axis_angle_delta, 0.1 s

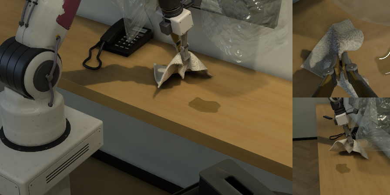R 614 -74 858, 34 -8 -94, -26 -97 0, 4. Camera -637 -726 1587, 71 45 -54, 55 -84 3

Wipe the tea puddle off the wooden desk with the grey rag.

position: -0.2 -0.2 0.0; rotation: -0.80 0.54 -0.27 0.3; gripper: 0.0
